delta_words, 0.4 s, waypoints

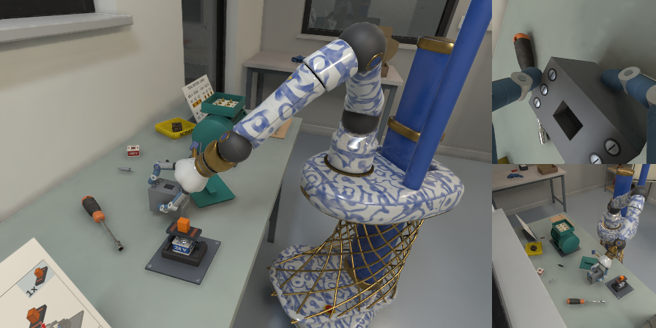R -185 472 645, -71 68 18, 65 74 -19, 61, tips 0 -41 146, 32 19 146, -32 18 146. Base. Camera 536, 3 50 87, 100 -6 0

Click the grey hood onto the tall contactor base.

R right 19 up 79 near 43 tipaway 0 close 15t500525492i467482484m533481484
